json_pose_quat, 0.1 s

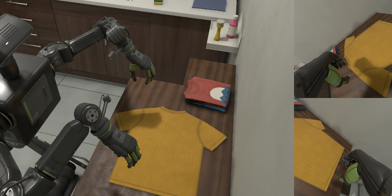R 511 -135 159, 0 0 -100, 100 0 0, 33, tips 15 23 124, 21 70 126, 4 71 125, -12 71 122, -28 73 109. L 462 227 193, 0 0 -100, -100 0 0, 39, tips 15 -20 124, 21 -73 126, 4 -73 125, -12 -74 122, -28 -76 109. Base. Camera 709 -614 933, -18 70 -70, 97 26 1
{"right": {"position": [0.511, -0.135, 0.159], "rotation": [0.000, 0.707, 0.707, -0.001], "gripper": 0.033, "thumb": [0.015, 0.023, 0.124], "index": [0.021, 0.070, 0.126], "middle": [0.004, 0.071, 0.125], "ring": [-0.012, 0.071, 0.122], "little": [-0.028, 0.073, 0.109]}, "left": {"position": [0.462, 0.227, 0.193], "rotation": [0.001, 0.708, -0.706, 0.000], "gripper": 0.039, "thumb": [0.015, -0.020, 0.124], "index": [0.021, -0.073, 0.126], "middle": [0.004, -0.073, 0.125], "ring": [-0.012, -0.074, 0.122], "little": [-0.028, -0.076, 0.109]}, "base": [0.000, 0.000, 0.000]}

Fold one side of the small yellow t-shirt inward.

{"right": {"position": [0.501, -0.138, 0.142], "rotation": [0.000, 0.707, 0.707, -0.002], "gripper": 0.028, "thumb": [0.015, 0.027, 0.123], "index": [0.021, 0.066, 0.125], "middle": [0.004, 0.068, 0.124], "ring": [-0.012, 0.070, 0.122], "little": [-0.028, 0.072, 0.109]}, "left": {"position": [0.448, 0.212, 0.171], "rotation": [0.002, 0.708, -0.707, 0.001], "gripper": 0.034, "thumb": [0.015, -0.022, 0.124], "index": [0.021, -0.072, 0.126], "middle": [0.004, -0.072, 0.125], "ring": [-0.012, -0.073, 0.122], "little": [-0.027, -0.075, 0.109]}}
